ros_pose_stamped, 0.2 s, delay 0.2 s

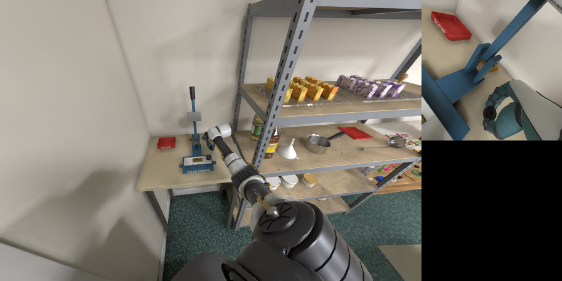R 560 -552 38, 0 1 -100, 95 -30 0, 21, tips 14 28 124, 24 62 125, 6 65 125, -10 43 56, -22 42 50. Base. Head -44 38. Camera 61 -66 658, 56 -54 -63, -69 -72 1
pose: {position: {x: 0.5598, y: -0.5525, z: 0.0382}, orientation: {x: -0.807, y: -0.591, z: -0.005, w: 0.004}}
gripper: {position: 0.0207}
thumb: {thumb_x: 0.0137, thumb_y: 0.0277, thumb_z: 0.1243}
index: {index_x: 0.0235, index_y: 0.0621, index_z: 0.1248}
middle: {middle_x: 0.0062, middle_y: 0.0646, middle_z: 0.1255}
ring: {ring_x: -0.0105, ring_y: 0.0431, ring_z: 0.0555}
little: {little_x: -0.0223, little_y: 0.0415, little_z: 0.0504}
base: {forward: 0.0000, left: 0.0000, turn_left: 0.000}
head: {pan: -0.764, tilt: 0.662}

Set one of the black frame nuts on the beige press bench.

pose: {position: {x: 0.5680, y: -0.5631, z: 0.0161}, orientation: {x: -0.829, y: -0.559, z: -0.001, w: 0.000}}
gripper: {position: 0.0057}
thumb: {thumb_x: 0.0154, thumb_y: 0.0435, thumb_z: 0.1202}
index: {index_x: 0.0226, index_y: 0.0564, index_z: 0.1230}
middle: {middle_x: 0.0059, middle_y: 0.0548, middle_z: 0.1217}
ring: {ring_x: -0.0107, ring_y: 0.0433, ring_z: 0.0553}
little: {little_x: -0.0220, little_y: 0.0415, little_z: 0.0503}
base: {forward: 0.0001, left: 0.0000, turn_left: 0.000}
